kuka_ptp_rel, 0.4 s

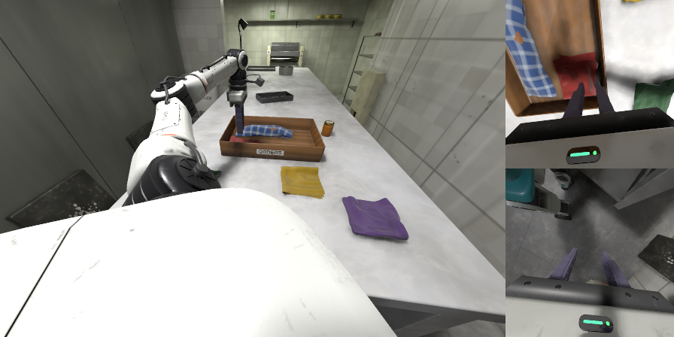R joints 113 70 -92 131 108 -99 -28, 320 -275 129, 0 0 -100, 100 0 0, 61. L joints 47 96 -34 55 85 -102 -65, 261 760 122, 1 3 -100, -42 -91 -3, 26. Torso joints 401. Base. Head 72 38. Camera 97 82 443, 24 75 -62, 95 -31 0

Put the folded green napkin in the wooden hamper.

R: PTP_REL {A1 -0.02, A2 -0.14, A3 -0.01, A4 -0.07, A5 0.00, A6 0.01, A7 0.07}
L: PTP_REL {A1 2.71, A2 11.92, A3 -15.33, A4 14.82, A5 14.07, A6 7.88, A7 18.95}
L: GRIP(30.0)
